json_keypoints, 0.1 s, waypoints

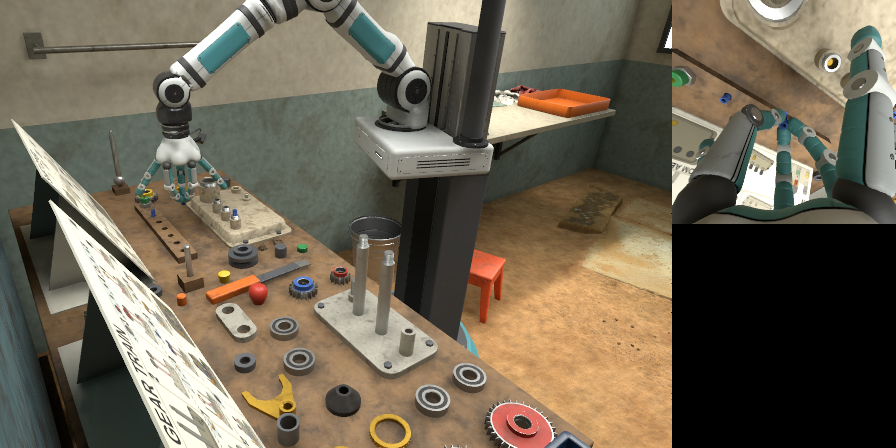R 661 123 92, 1 0 -100, -4 100 0, 6, tips 0 -11 146, 99 -32 140, 7 8 146, -7 10 146, -100 -32 140. Base. Camera 588 1257 572, -24 -86 -45, -97 25 4
{"arm": {"points": [660.4, 122.9, 211.7, 661.7, 109.6, 91.7, 660.5, 135.9, 91.7], "thumb": [0.0, -10.7, 145.8], "index": [99.5, -32.3, 140.1], "middle": [6.6, 8.4, 146.3], "ring": [-7.4, 9.6, 146.0], "little": [-99.7, -32.5, 139.9]}, "base": [0.0, 0.0, 0.000]}

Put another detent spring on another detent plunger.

{"arm": {"points": [579.8, 143.7, 225.9, 579.7, 133.1, 105.9, 579.3, 153.1, 105.9], "thumb": [0.0, -1.9, 140.9], "index": [99.2, -32.1, 139.6], "middle": [0.6, 1.4, 141.3], "ring": [-2.4, 2.8, 141.7], "little": [-98.6, -32.3, 140.2]}}
